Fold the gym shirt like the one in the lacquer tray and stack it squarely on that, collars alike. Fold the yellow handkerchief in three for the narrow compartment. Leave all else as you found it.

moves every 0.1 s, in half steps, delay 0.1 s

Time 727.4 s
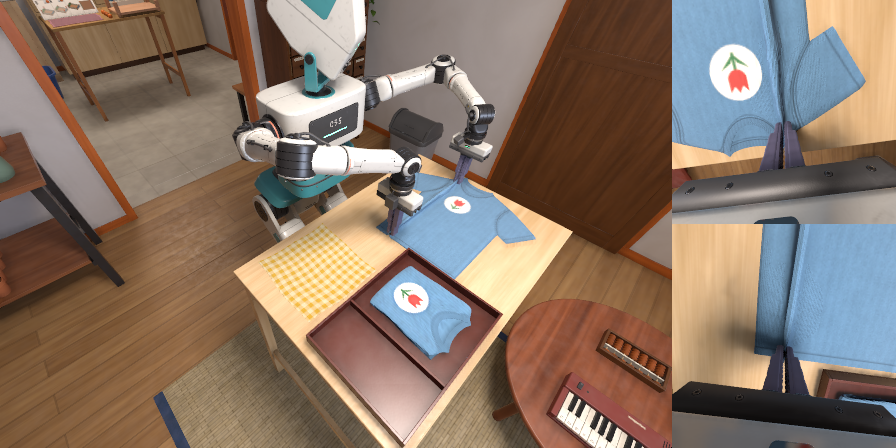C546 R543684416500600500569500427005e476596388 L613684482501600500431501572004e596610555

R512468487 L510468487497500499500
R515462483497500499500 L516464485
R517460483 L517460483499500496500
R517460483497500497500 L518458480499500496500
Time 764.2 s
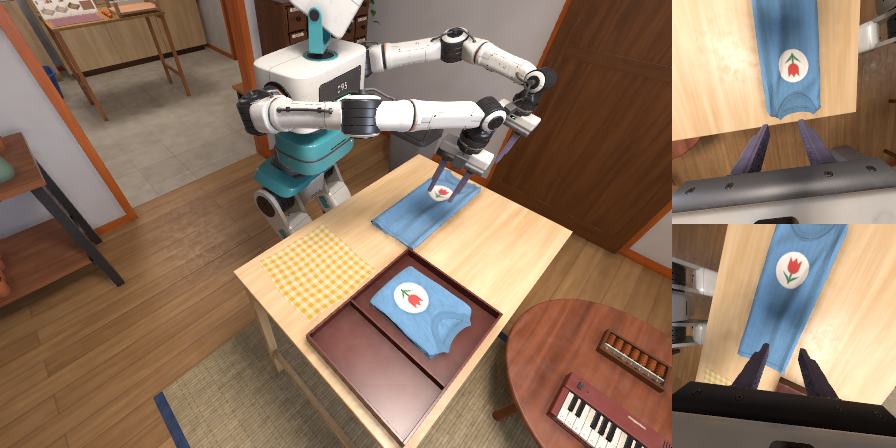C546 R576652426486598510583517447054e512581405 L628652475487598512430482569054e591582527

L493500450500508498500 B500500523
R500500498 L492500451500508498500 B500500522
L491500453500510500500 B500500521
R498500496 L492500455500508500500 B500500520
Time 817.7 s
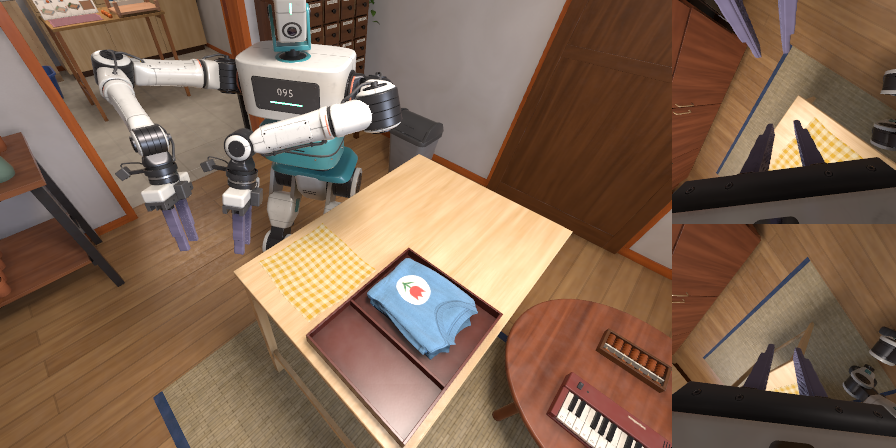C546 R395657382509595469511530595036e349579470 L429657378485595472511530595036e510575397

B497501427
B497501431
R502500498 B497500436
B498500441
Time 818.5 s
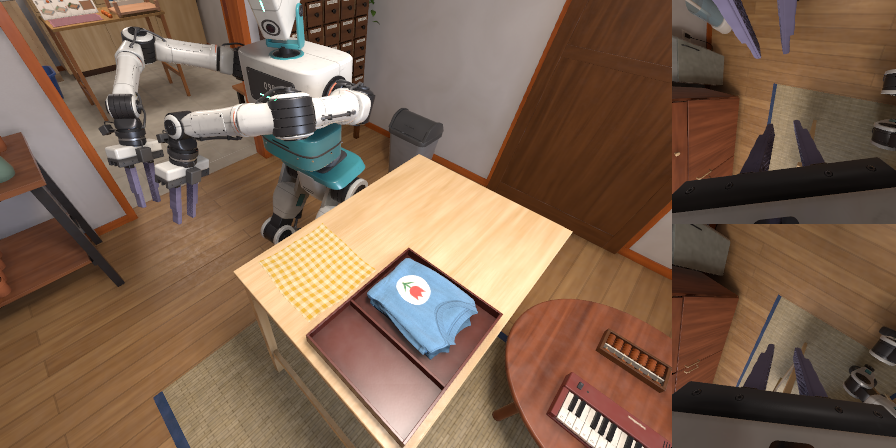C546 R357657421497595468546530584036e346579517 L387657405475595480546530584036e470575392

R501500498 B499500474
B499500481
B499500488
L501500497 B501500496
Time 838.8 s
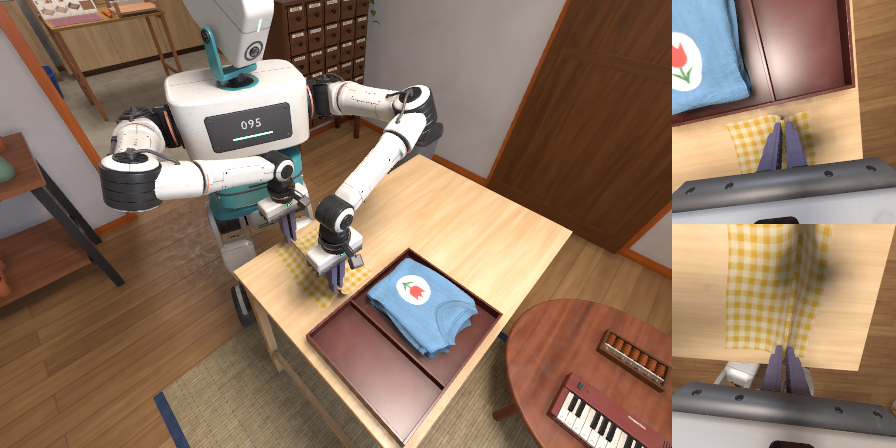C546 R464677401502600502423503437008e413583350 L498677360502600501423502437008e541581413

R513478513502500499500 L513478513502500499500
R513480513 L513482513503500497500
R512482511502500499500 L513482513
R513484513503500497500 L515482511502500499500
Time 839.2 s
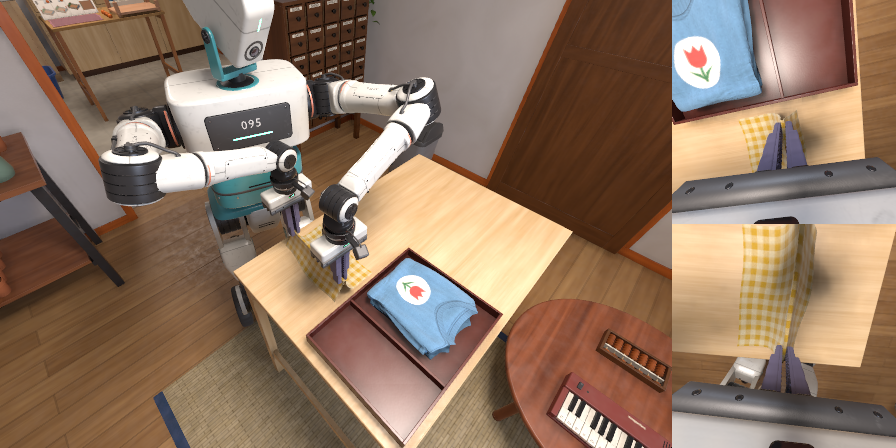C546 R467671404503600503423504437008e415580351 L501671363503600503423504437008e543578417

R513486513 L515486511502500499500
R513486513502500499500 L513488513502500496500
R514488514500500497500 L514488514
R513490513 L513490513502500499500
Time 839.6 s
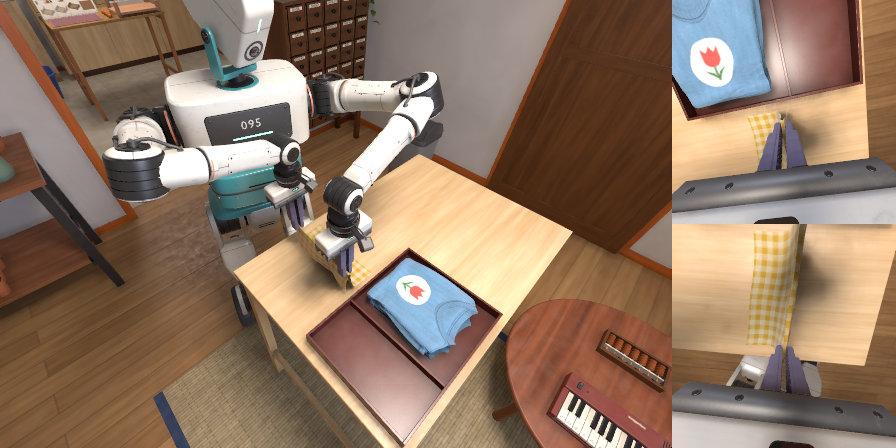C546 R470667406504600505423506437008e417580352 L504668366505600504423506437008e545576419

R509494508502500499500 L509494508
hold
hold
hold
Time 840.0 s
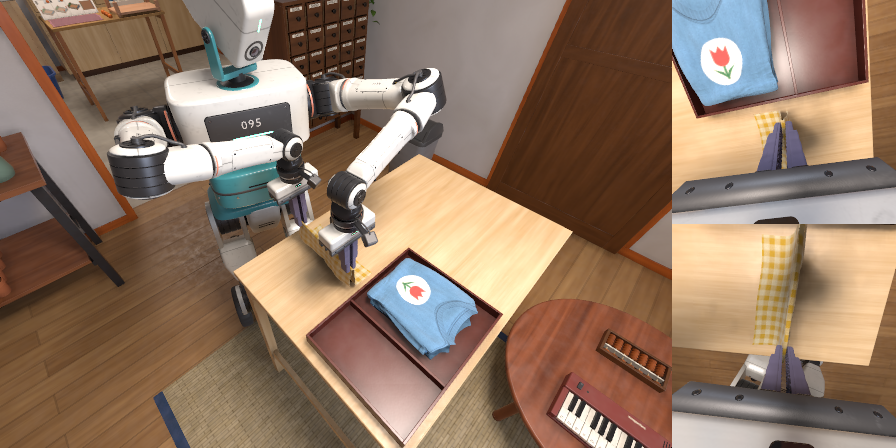C546 R472666408505600505423507437008e417579353 L506666367505600505423507437008e546576421

hold
hold
hold
hold
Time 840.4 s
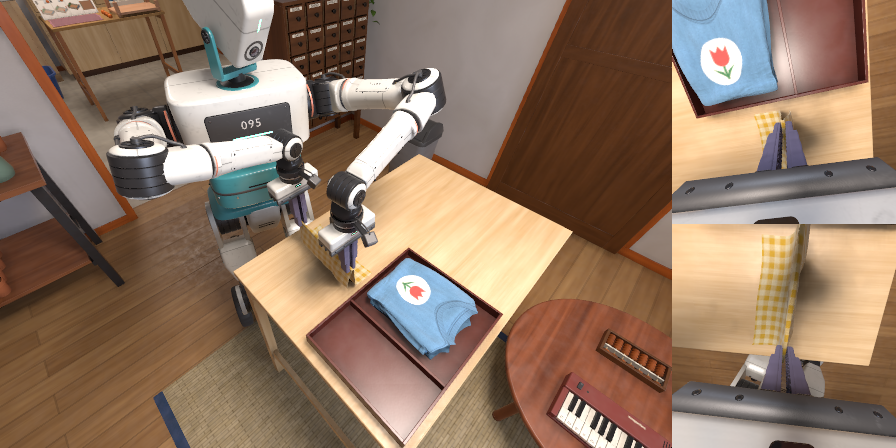C546 R472666408505600505423507437008e417579353 L506666367505600505423507437008e546576420

hold
hold
hold
hold
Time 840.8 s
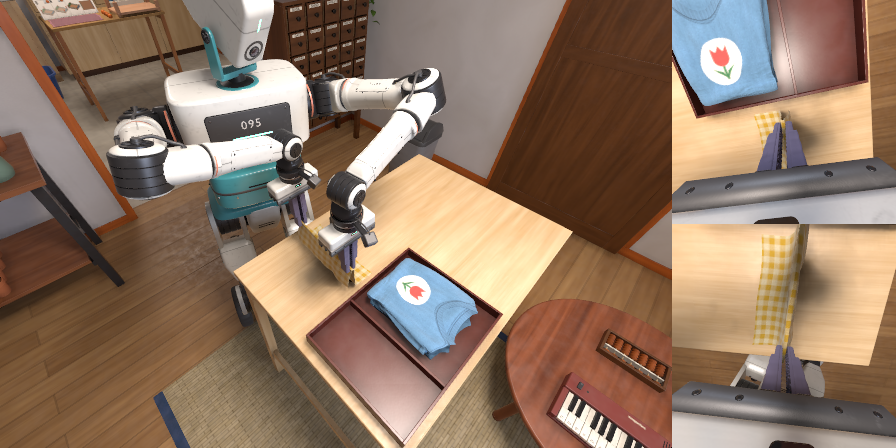C546 R472666408505600505423507437008e417579353 L506666367505600505423507437008e546576420

hold
hold
hold
hold
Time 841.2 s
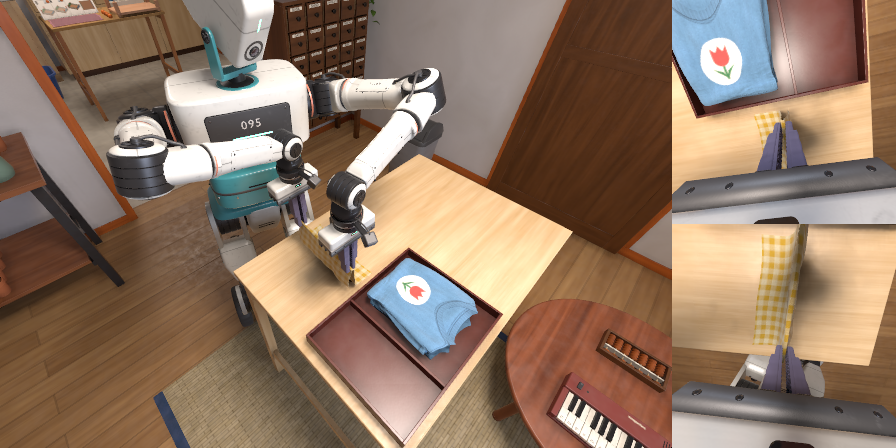C546 R472666408505600505423507437008e417579353 L506666367505600505423507437008e546576420

hold
hold
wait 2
R497508500502500499500 L499508498500500497500
R496516498 L497516497502500496500
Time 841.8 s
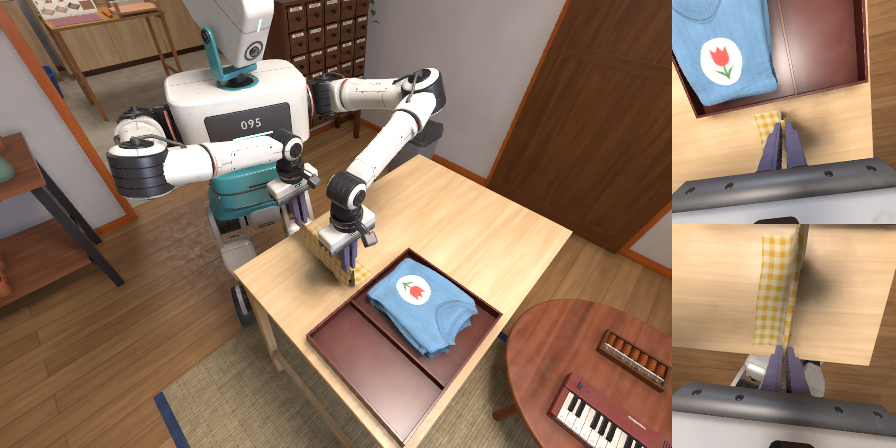C546 R472667408505600505423507437008e417580352 L506667367505600505423507437008e546576420

R495520497502500496500 L493520495502500496500
R495520497502500496500 L493518495502500496500
R493516495503500497500 L495516494502500496500
R495514494505500496500 L494516492502500496500
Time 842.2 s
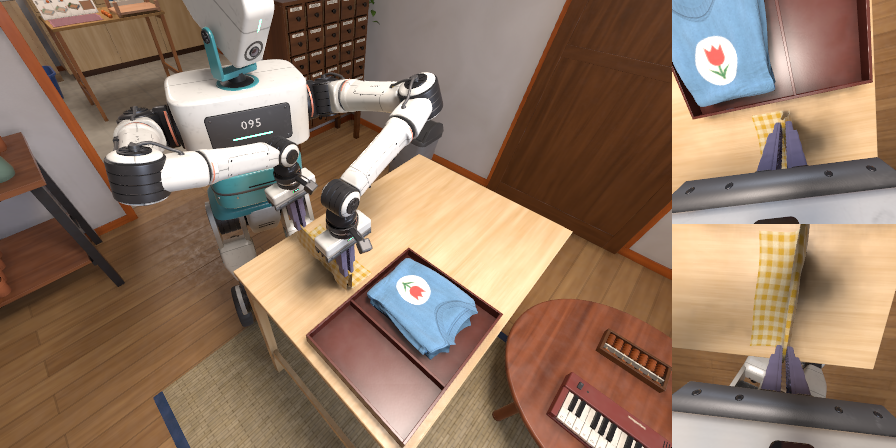C546 R471671407508599507423510437008e415582351 L504671366508599506423511437008e543577416

R493514495503500495500 L491514492505500496500
R492514494502502496500 L491512492505502496500
R491512492505502496500 L491510492502502496500
R490510491505500496500 L491510489502500496500
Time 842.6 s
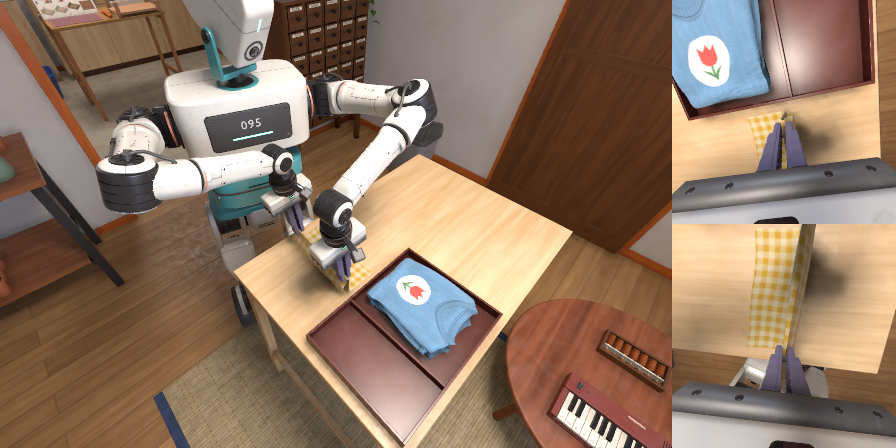C546 R470673406511599509423514438008e412584349 L503673365511599509423514438008e540579413

R488510489503498495500 L488510489503500495500
R488510489503500495500 L488510489503500495500
R487510490505500496500 L488510489503500495500
R488510489503500497500 L490510491503500495500
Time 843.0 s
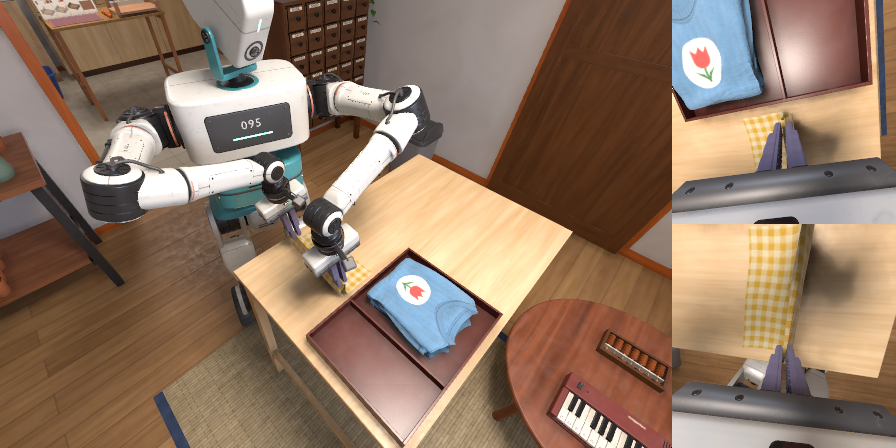C546 R467676403515598512424519438008e404587345 L500676362515598512424519438008e533581407

R488510489503500497500 L491512489503500495500
R488510489503500495500 L490512488502500496500
R488512489503500495500 L488512489503500497500
R488514489505500496500e470506491 L488512489503500495500
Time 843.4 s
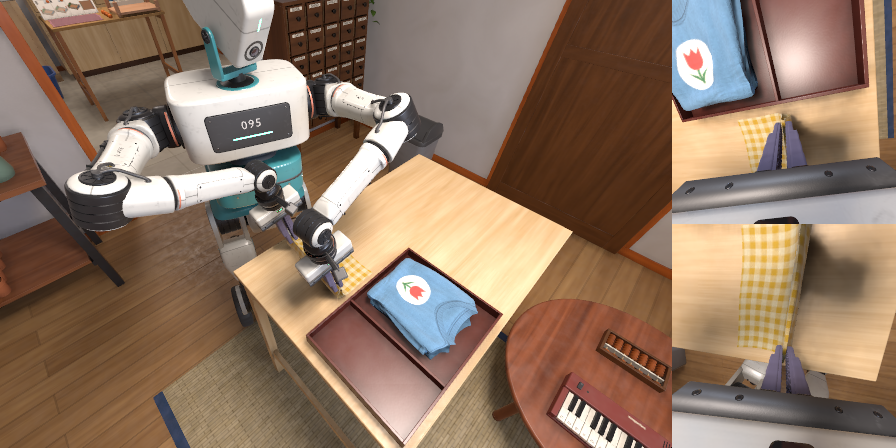C546 R464678401518597515424523439008e397589343 L497678360518597514425523439008e528584403

R490512491505500496500 L490512488503500495500
R488510489503500495500 L490512488503500495500
R488512489503500495500 L491512489503500495500
R487512490503500495500 L490510491503500495500
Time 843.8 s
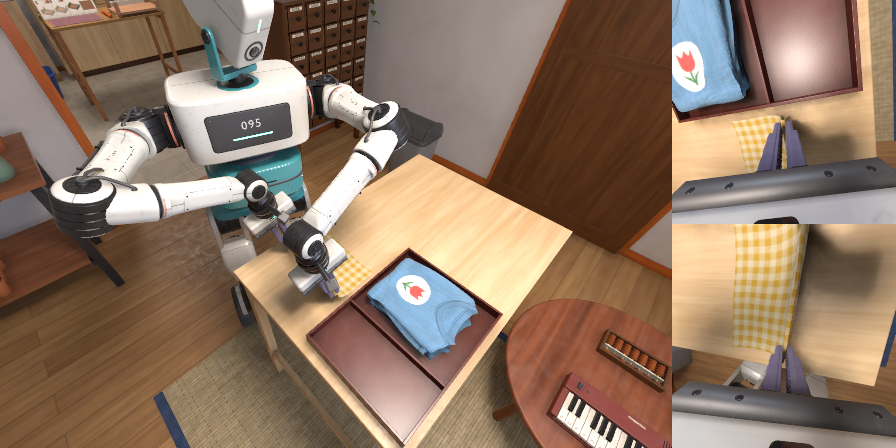C546 R462681398522596518425528440008e391591342 L495681357522596518426528439008e522587399

R488510492505500496500 L488510489503500495500
R490510491505500496500 L488510489503500495500
R490510491503500495500 L491510489503500495500
R490508491503500495500 L491508489503500495500
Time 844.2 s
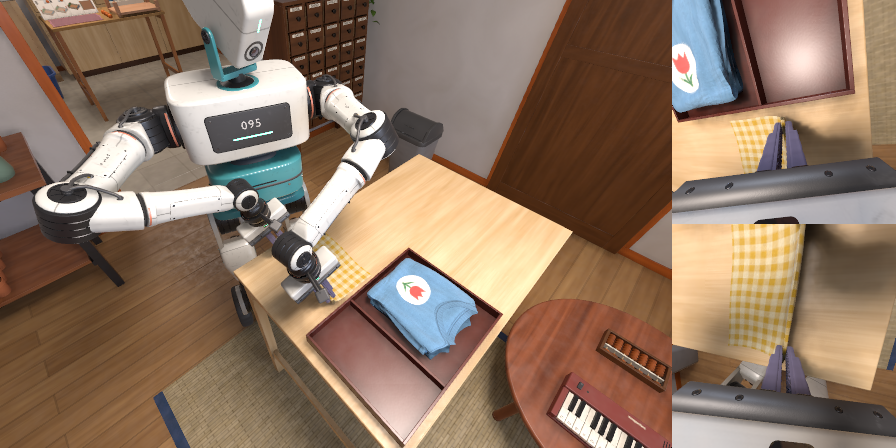C546 R459683396525594521427533441008e384594341 L493683355526594521427533440008e515590396

R490508491505500496500 L490506491
R488508492505500496500 L490508491502500496500
R490506491505500496500 L491508489503500495500
R491506492505500496500 L490506491505500496500
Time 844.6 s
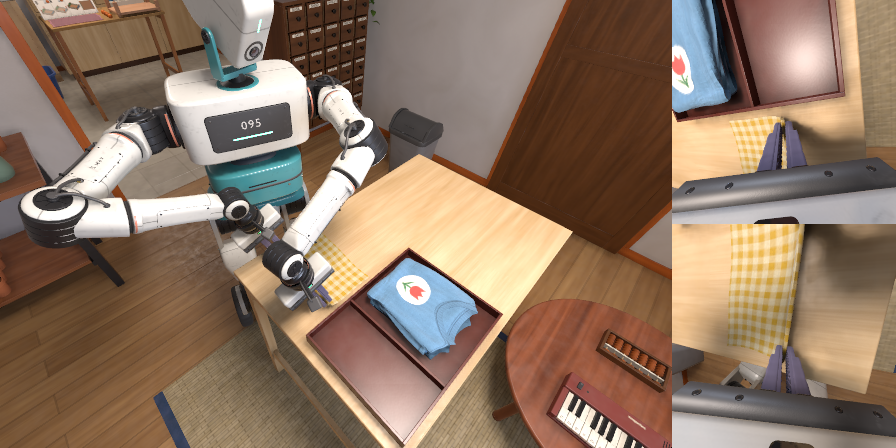C546 R457685394529593524428537442008e377596341 L490685353529593523428537441008e509593394

R491508492502500496500 L491506489502500496500
R491506492502500496500 L492506491502500496500
R493502495
hold
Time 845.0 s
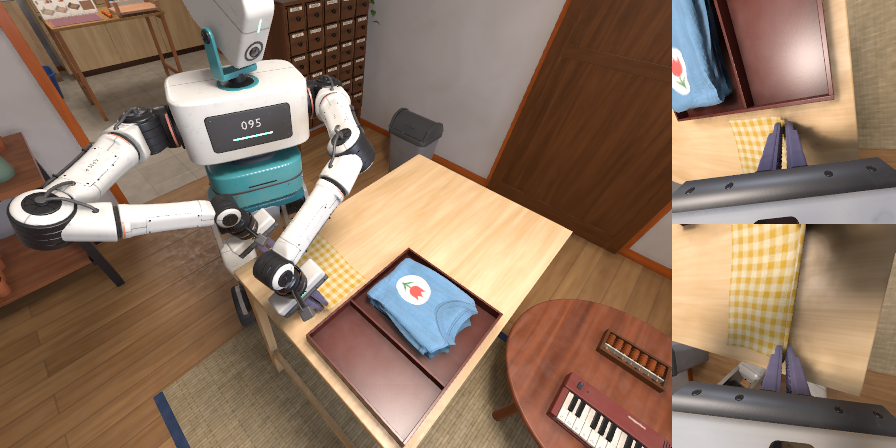C546 R455686392532591525429541443008e372598341 L488686351531591525430540442008e504596393

hold
R500496500498500501514 L500496500500502500514
R502492499498498504532 L500492500500502503532
R501494502498498504500 L500494500498500504500
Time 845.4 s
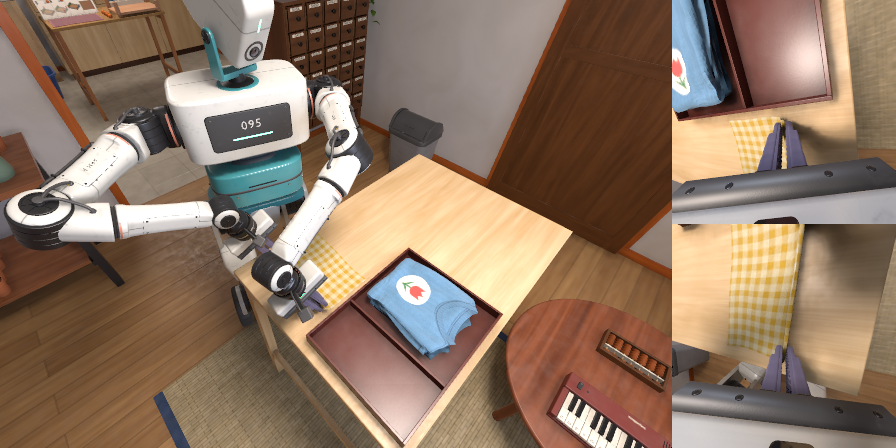C546 R455686392531592525429540442008e373597341 L488686351532591525429540442008e505595393

R500498500497500505500 L502496499497500505500
R499498498 L499498498
R500498497497500503500 L499498498497500503500
R500498500
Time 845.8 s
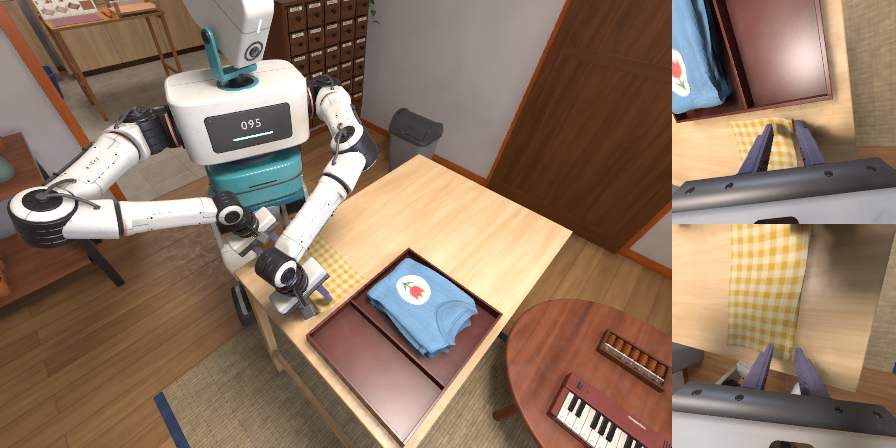C546 R455685392528593523428536441040e375596341 L488685351529593523428537442040e508594394

R501496502 L500498500
R500494500498500501500 L498496501498500501500
R500492500497500503500 L500490500498500504500
R500486500497500505500 L502486499497500505500
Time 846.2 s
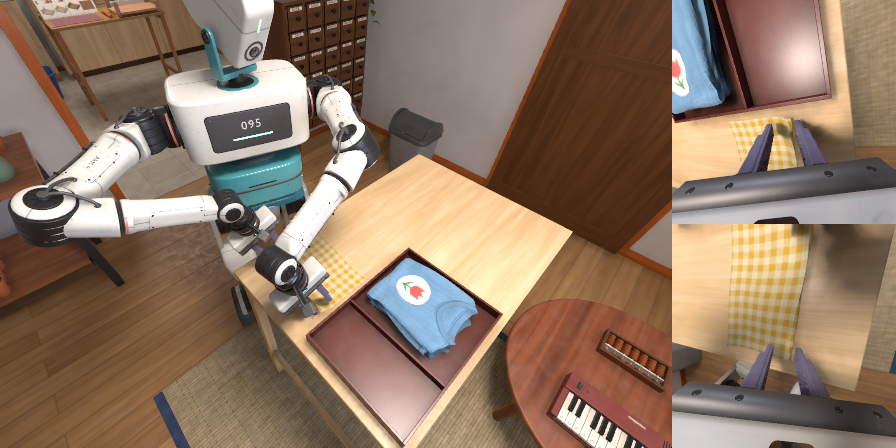C546 R455684392527594522428535440040e376594341 L488684351528594522427535441040e509593394

R499480498494500508500 L500480500494500508500
R499476498491500510500e534462503 L498474501491500510500
R500474500492500512500 L500474500492500512500
R500482500 L499484498495500507500
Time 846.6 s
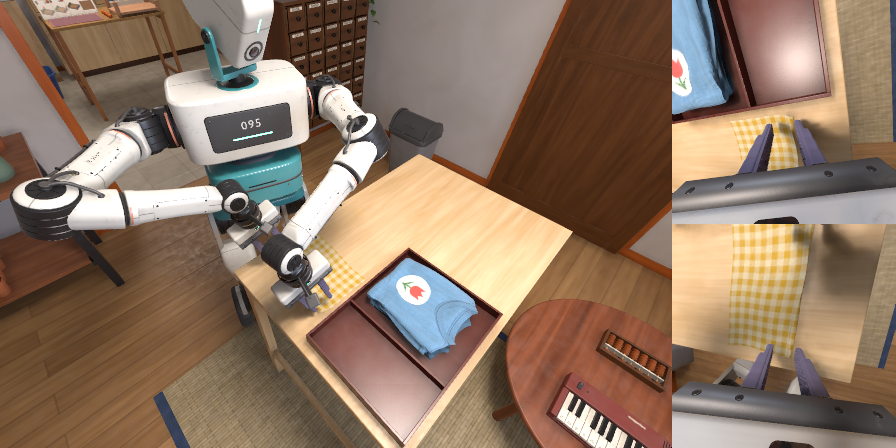C546 R455679392521596517426527439040e383588342 L488679351521596517425527439040e516588397

R500494500498500501500 L499494498
Le498494501
hold
hold
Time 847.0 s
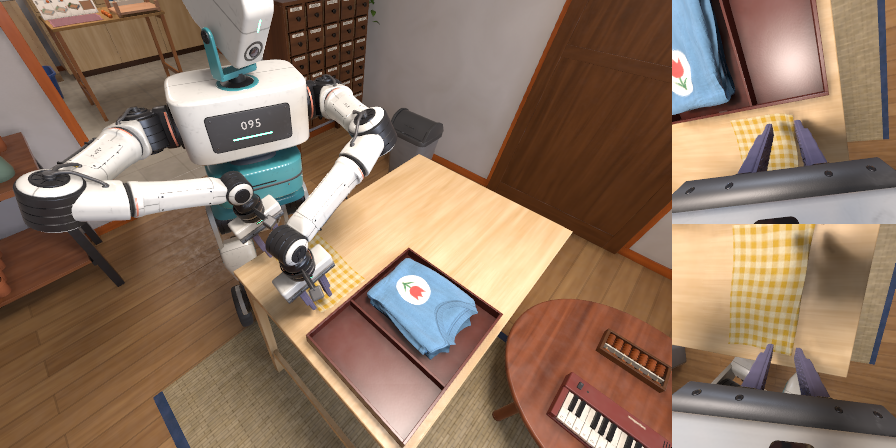C546 R455678392519597515425524439040e383587342 L488678351520597515425525439040e517586397

R515502511495502507500 L513504513496500508500
R529502523490502513500 L526504525492500515500
R533504527489500515500 L531504528489500515500
R529504525490500513500 L526504525490500513500
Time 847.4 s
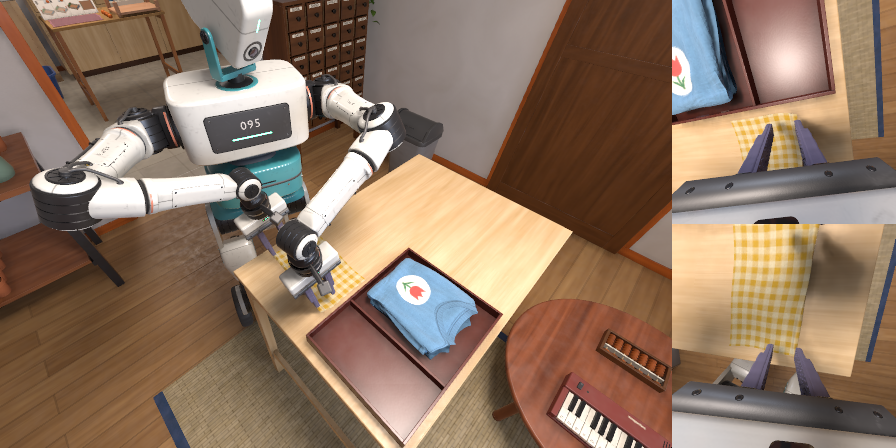C546 R459678395513599511423517438040e398585344 L492678354513599511423517438040e528584403

R525506521491502510500 L522506523492500512500
R524508519491502510500 L522508521492500512500
R521508519492500509500 L520510517492500509500
R518510516494500508500 L518510516494500508500
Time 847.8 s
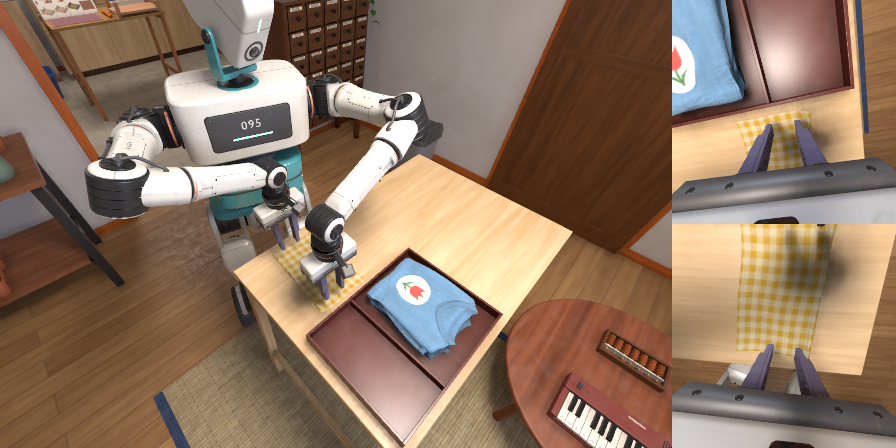C546 R464680400504600503422505438040e413585349 L497680359504600504422505437040e539584411

R516512513494500508500 L516512516494500508500
R513514513495500507500 L514516514494500508500
R512518511497500505500 L509518511495500507500
R508520506495500504500 L506520508498500504500
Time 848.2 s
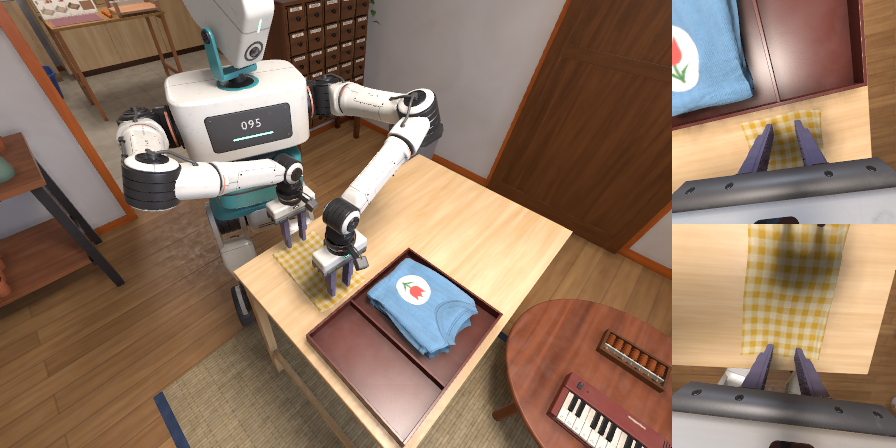C546 R468683403498600499422498438040e422587354 L500683362498600499422497437040e546586417

R504518505 L504518505
R501516502 L501514502
L502508499
hold
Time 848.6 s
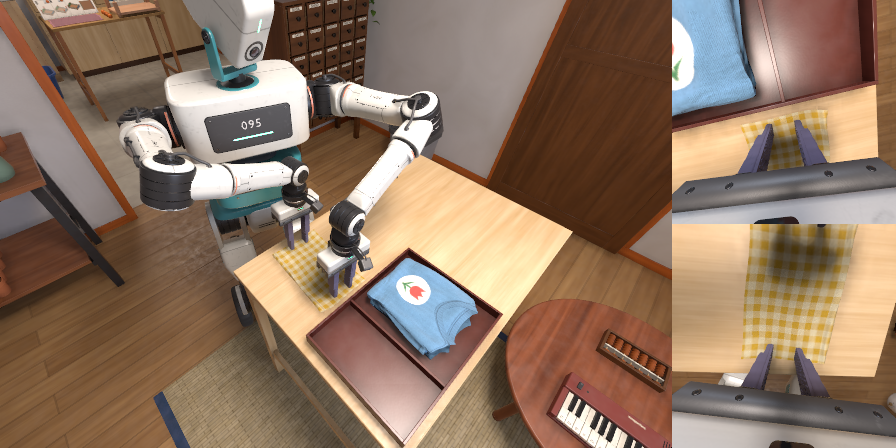C546 R468686404497600498422496438040e424588355 L501686363497600498422496437040e546587417

hold
hold
R500502500 L498502501
R500504500 L498504501
R500506500 L500506500
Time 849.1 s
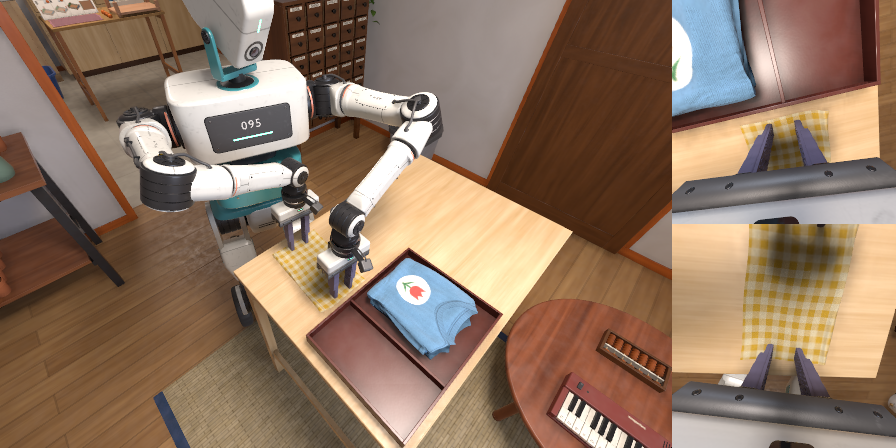C546 R468687404497600498422496438040e424588355 L501687363497600498422496437040e546588417

R500508500
R500508500 L499504498
R500506500
R499506498 L500504500
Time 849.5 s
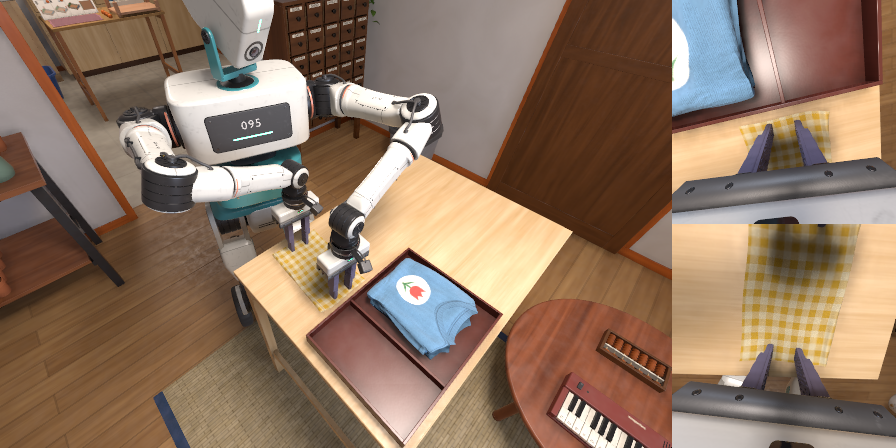C546 R468688404497600498422496438039e424589355 L501688363497600498422496437040e546588416

L500506500
L500506500
hold
L500508500
hold
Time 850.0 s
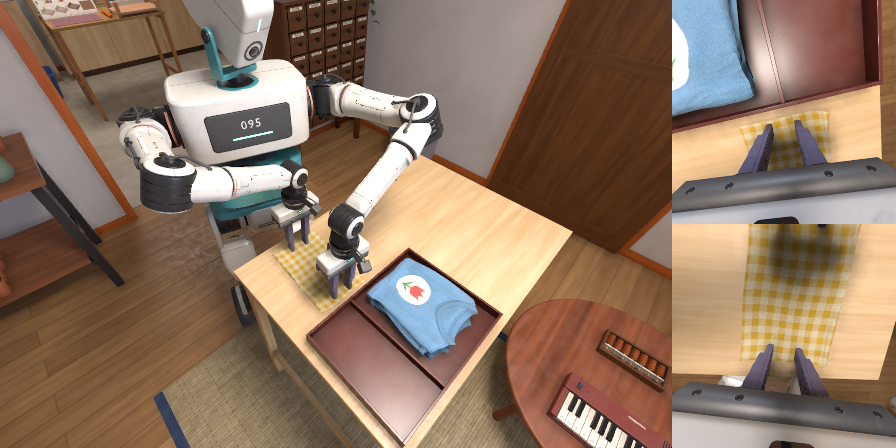C546 R468688404497600498422497438040e424589355 L501688363497600498422497437040e546588416

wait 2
R499504498500500503492 L500508500500500503491
hold
R500506500498500501494
hold
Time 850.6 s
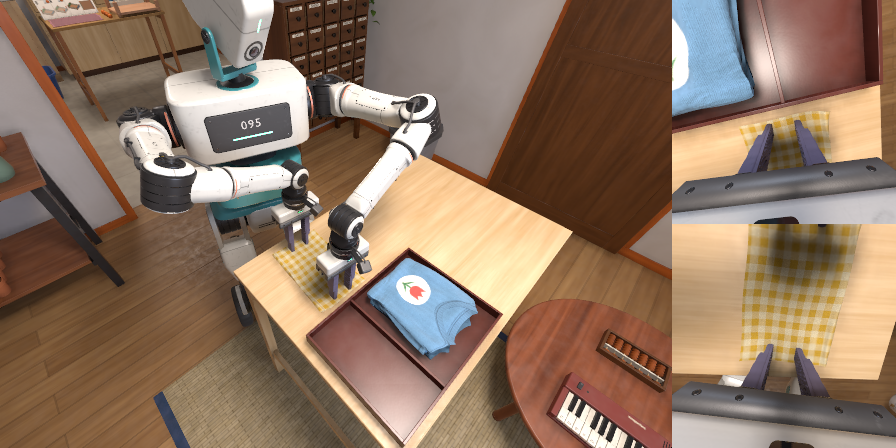C546 R469688404497600498422496438033e424589355 L501688363497600498422497437040e546588416

hold
L500506500498500501503
R497506500500500500495 L500508500498500501496
hold
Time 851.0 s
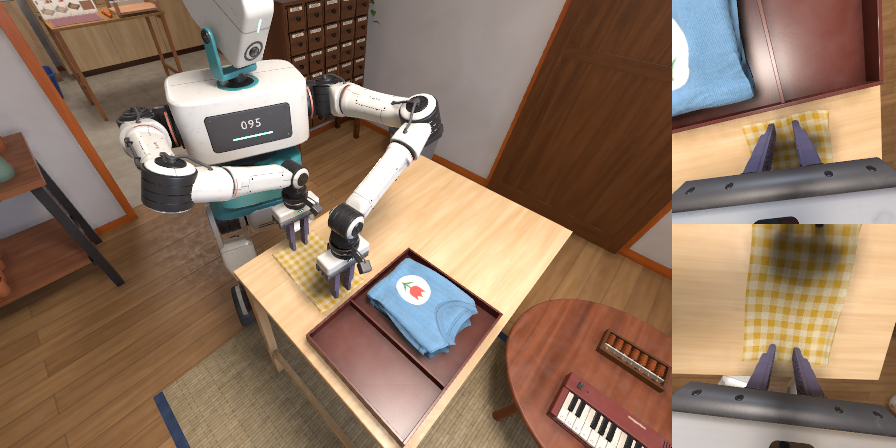C546 R469688404497600498422497438031e424589355 L501688363498600498422497437031e546588416

R499506498
R499506498500500503500
R499506498500500503492
L500506500
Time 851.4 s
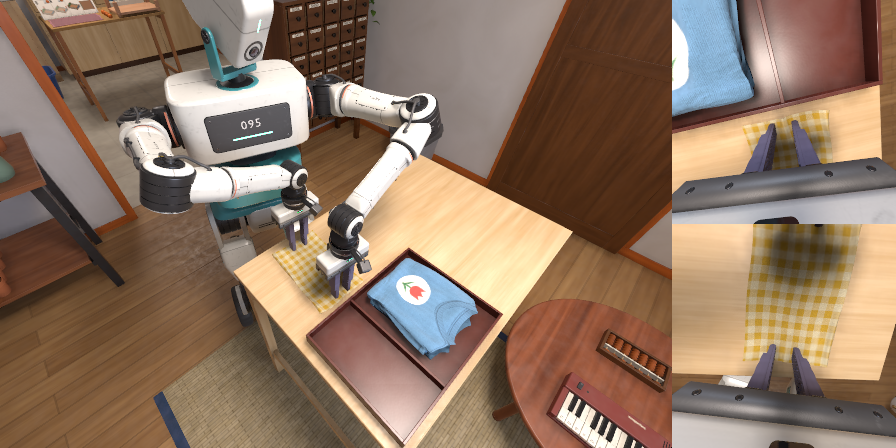C546 R469688404497600498422497438026e424589355 L501688363497600498422497437027e546588416

R497506500498500501495 L500506500500500503492
hold
R496508498 L498508501501500502503
hold
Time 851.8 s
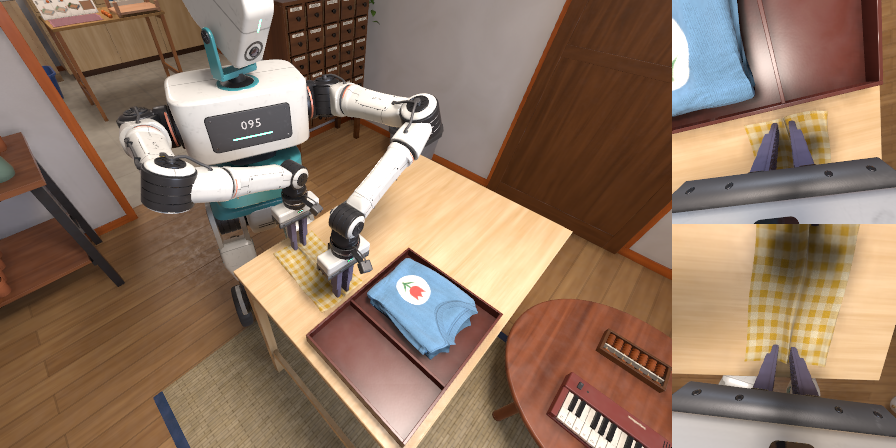C546 R469688404498600498422497438021e424589355 L501688363497600498422496437019e546588416

R496506498500500503493 L500506500500500500495
hold
L501508502500500503490
R499508498 L501508502500500503490
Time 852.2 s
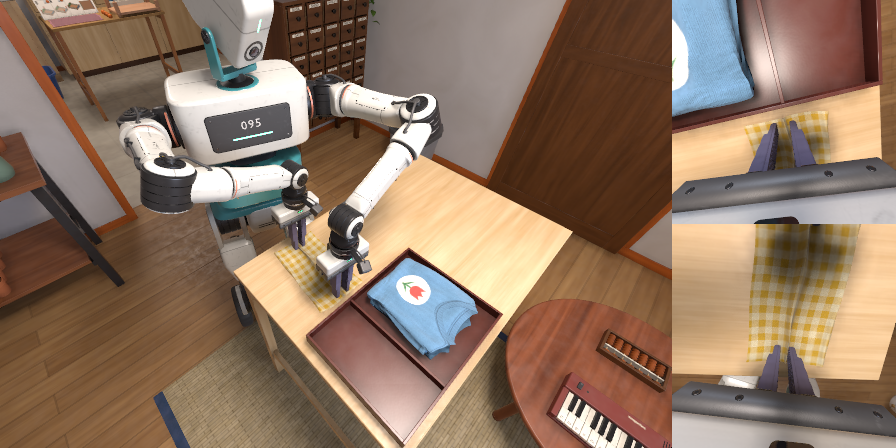C546 R468688404497600498422497438014e424589355 L501688363497600498422497438015e546588417

L498508501500500500504
hold
R497506500500500500495 L498508501501500502497
hold
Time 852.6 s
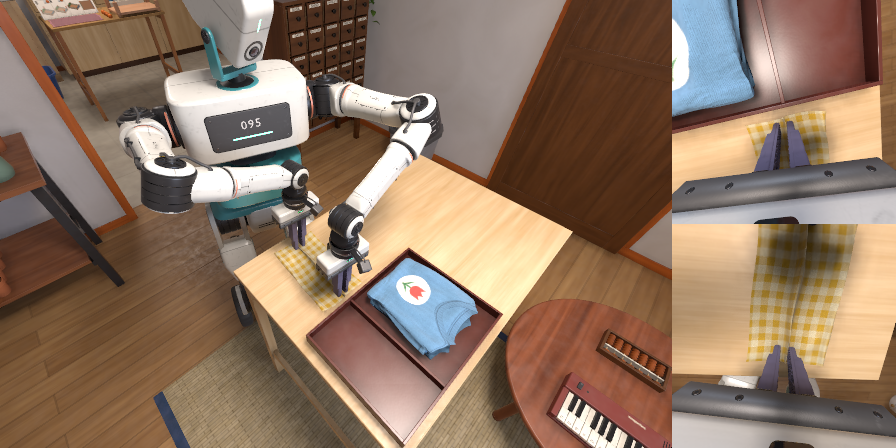C546 R469688404497600498422497438014e424589355 L501688363497600498422496438016e546588416

hold
R499506498
R499508498
hold
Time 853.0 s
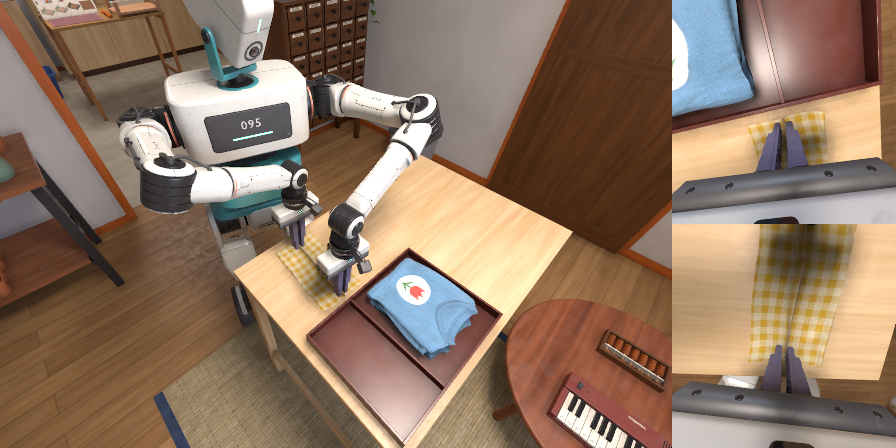C546 R468688404497600498422497438009e424589355 L501688363497600498422496438009e546588416

R499508498498500501495 L501506502501500502495
L501508502501500502495
hold
R497506500 L501508502500500500500
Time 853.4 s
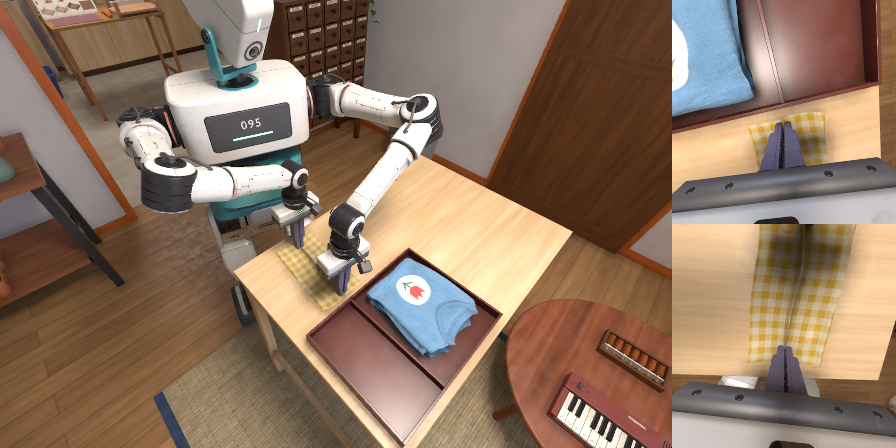C546 R469688403497600497422496438002e424589355 L501688363497600498422496438004e546588416

R497506500501500502500
L501508502500500500490
hold
R498508501
hold
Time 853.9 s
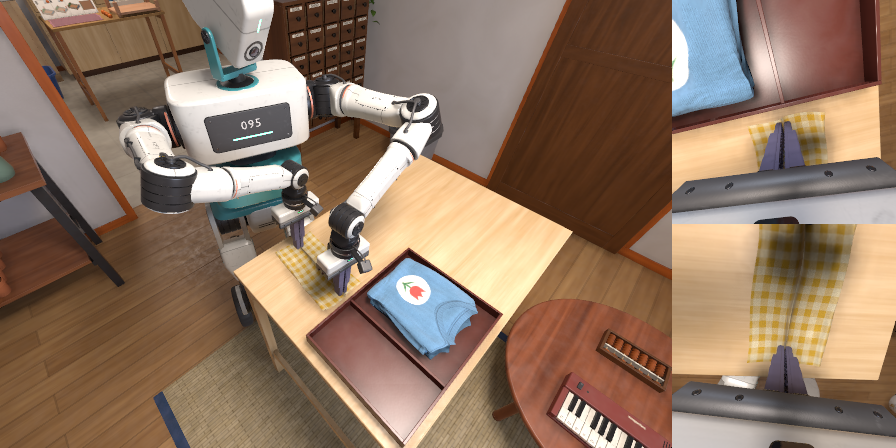C546 R469688403497600498422496438002e424589355 L501688363497600498422496438004e546588417

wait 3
R497506500
hold
L500508503
R498508501
hold
hold
R497506500
hold
hold
R498508501
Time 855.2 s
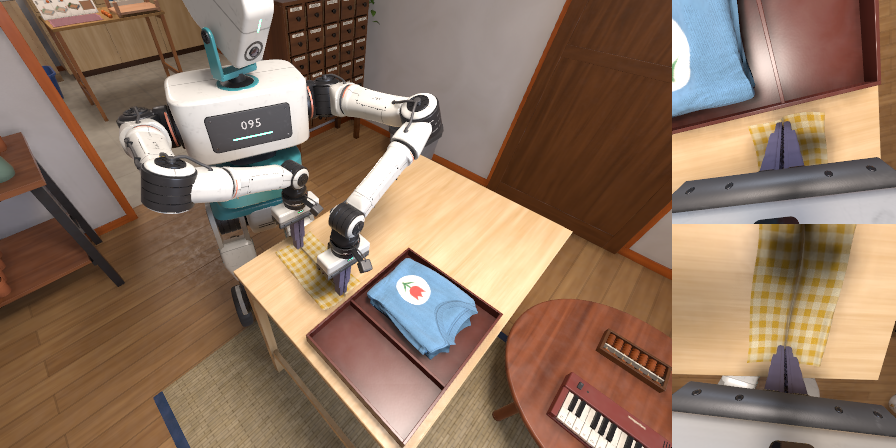C546 R469688403497600498422496438002e424589355 L501687363497600497422496438002e546588417

hold
L500508503
hold
R497506500
hold
hold
R498508501
hold
hold
R497506500
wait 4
R498508501
hold
hold
R497506500
hold
hold
hold
R498508501
hold
hold
hold
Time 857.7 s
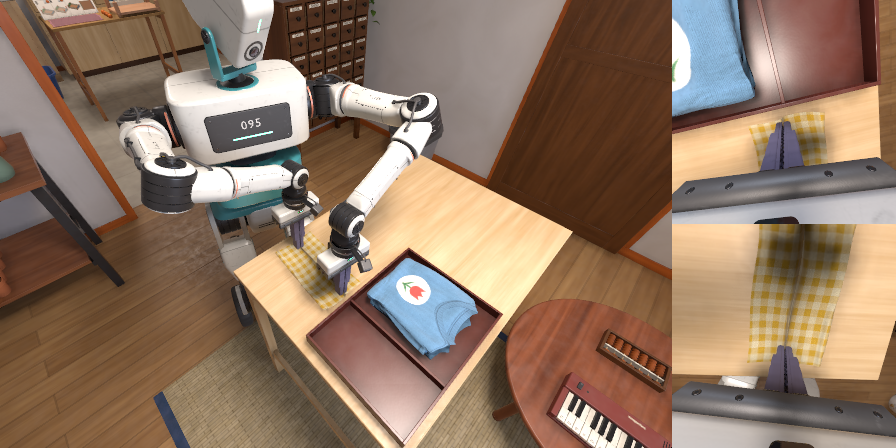C546 R469688403497600498422496438002e424589355 L501687363497600497422496438002e546588417

R497506500
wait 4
R498508501
hold
hold
R497502500 L498506501
R496496501 L499500498
R497490500 L499496498
R497486500 L497490497
R496482498 L496484495
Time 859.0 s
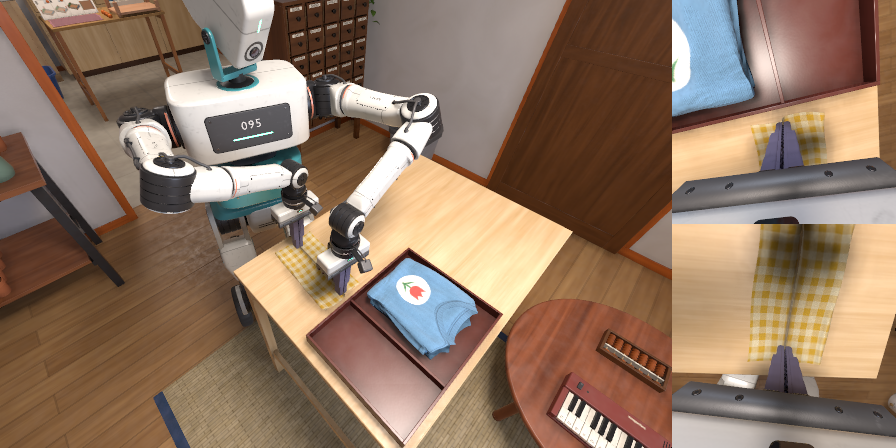C546 R468686403497600498422496438002e423588354 L501686362497600498422496438002e546587417

R493480495 L495482494
R491478492 L494478492
R490476491 L491474489
R490474491 L490472488
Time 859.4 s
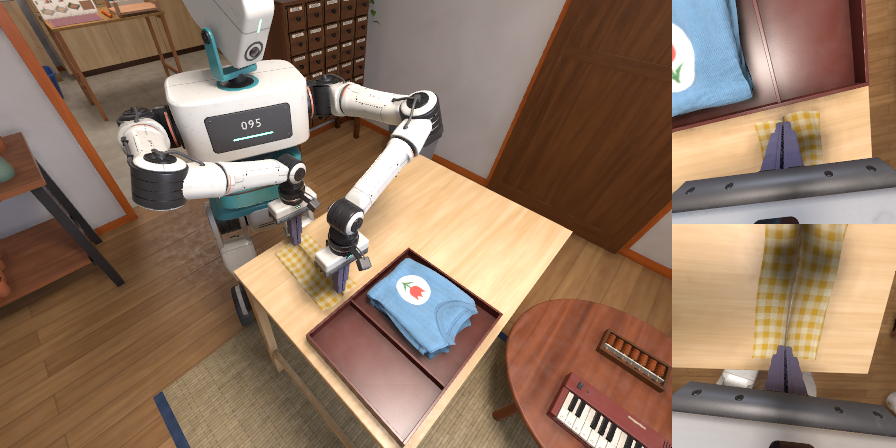C546 R466682402497600498422496438002e420585353 L499682361497600498422496438002e545585416

R488472489 L490474491502500499500
R490474491 L490474491
R491474492500500500500 L491474489
R491476492 L492474491
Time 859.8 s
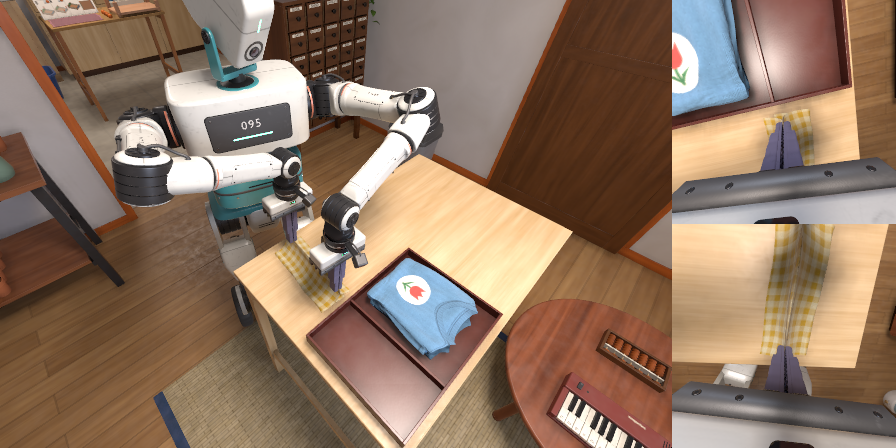C546 R464676400497600498422496438002e416581352 L497676359497600499422497438002e543583415

R491478492 L494476492
R492478494 L494478492
R493478495 L492478494
R493478495 L493478495
